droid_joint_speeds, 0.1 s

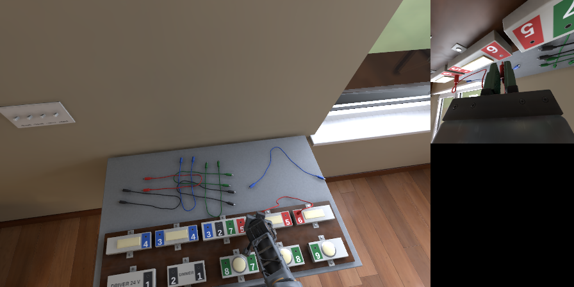R joints 6 -6 143 -31 18 48, 402 -66 68, 44 -21 -87, 43 90 0, 11. Torso joints 405. Base. Camera 190 156 1003, 54 -11 -84, -16 -99 2

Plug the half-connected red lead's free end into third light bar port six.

[0.02, 0.11, 0.07, -0.31, -0.15, 0.32, 1.00, 0.000, 0.000, 0.000, 0.00]
